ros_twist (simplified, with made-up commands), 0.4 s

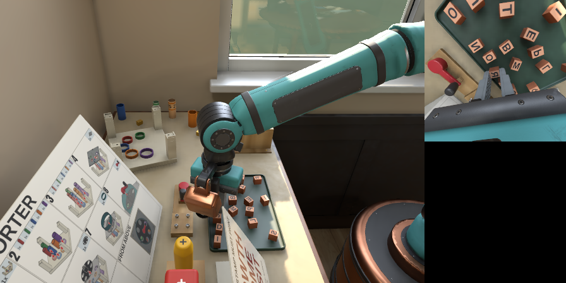R 814 67 28, 0 0 -100, -91 41 0, 19. Camera 871 588 572, -7 -82 -56, -100 6 3

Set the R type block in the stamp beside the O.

twist: {linear: {x: -0.039, y: -0.139, z: 0.098}, angular: {x: 0.00, y: 0.00, z: -1.03}}
gripper: {position: 0.000}
